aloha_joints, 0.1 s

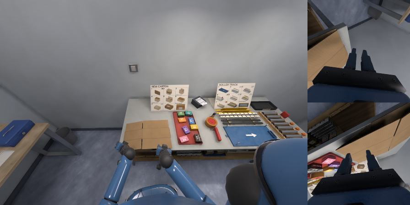R joints -30 -23 117 -24 -64 58, 395 -127 127, 61 -7 -79, 33 93 16, 44. L joints -23 -10 97 -47 -66 5, 481 205 112, 61 47 -64, 23 67 70, 19. Torso joints 825. Base. Camera 108 -13 933, 69 -12 -72, -17 -99 0
[-0.407, -0.173, 1.700, -0.820, -1.157, 0.095, 0.20, -0.527, -0.410, 2.038, -0.424, -1.114, 1.007, 0.47, 0.825, 0.000, 0.000, 0.000]

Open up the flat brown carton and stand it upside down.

[-0.550, -0.241, 1.684, -0.988, -1.140, 0.248, 0.20, -0.656, -0.454, 1.961, -0.640, -0.956, 1.301, 0.47, 0.825, 0.000, 0.000, 0.000]
